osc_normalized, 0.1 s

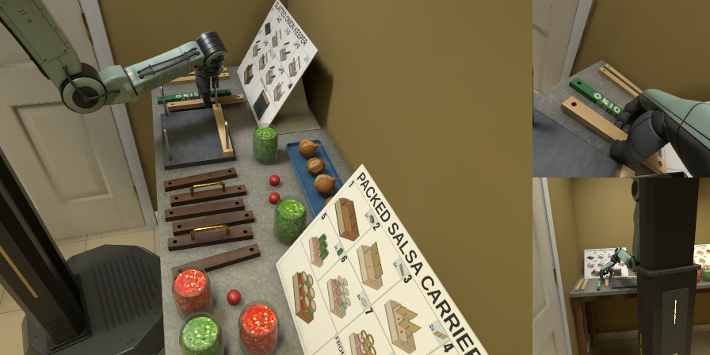R 534 134 29, 0 0 -100, 26 96 0, 20, tips 20 36 148, 31 75 150, 8 75 150, -13 50 69. Base. Camera 173 -933 711, 36 64 -68, 88 -47 2

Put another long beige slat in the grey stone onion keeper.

[0.000, 0.000, 0.117, 0.000, 0.000, 0.000, 0.91, 0.000, -0.011, 0.004, -0.001, 0.008, 0.003, -0.001, 0.006, 0.003, 0.000, 0.007, -0.003, 0.000, 0.000, 0.000]
